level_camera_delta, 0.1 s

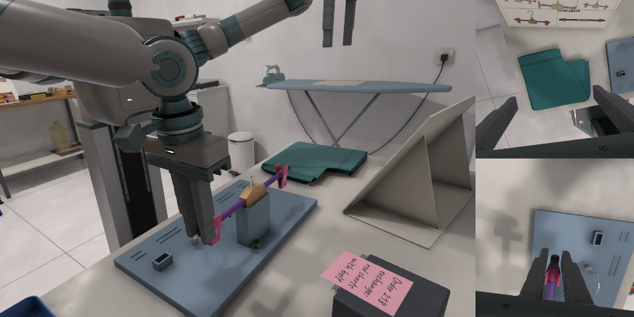R -76 274 393, 5 100 7, -79 0 61, 23. L 288 0 888, 0 100 0, -65 0 -76, 128. Camera 396, -2 36 93, 100 5 0

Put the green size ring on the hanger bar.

R499490500500503500505 L500500500500500500500
